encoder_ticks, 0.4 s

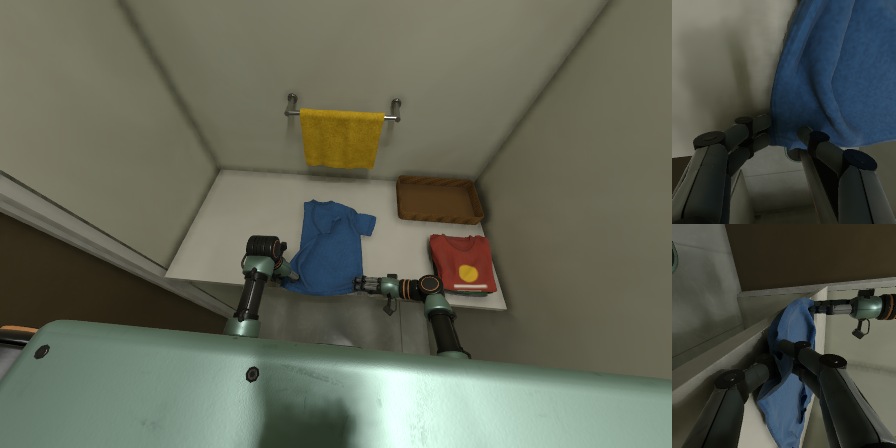R joints -10 2 82 69 -75 -104, 364 -44 38, 12 89 -44, 6 44 90, 0, tips 0 -6 146, 12 1 146, -12 6 148. L joints -8 -3 100 0 -93 81, 372 206 20, -1 -6 -100, -15 -99 6, 28, tips 0 23 145, 12 -22 146, -12 -22 146. Torso joints 842. Base. Head 5 57. Camera 122 6 790, 54 5 -84, 9 -100 0
1934,2072,2975,2834,1191,868,0,0,-6,146,12,1,146,-12,6,148,1960,2010,3189,2051,990,2972,28,0,23,145,12,-22,146,-12,-22,146,842,0,0,2048,2105,2696

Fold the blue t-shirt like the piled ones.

1935,2072,2975,2833,1191,868,0,0,25,126,12,-21,133,-12,-21,133,1956,1993,3189,2022,998,2968,17,0,17,145,12,-16,146,-12,-16,146,842,0,0,2048,2105,2696
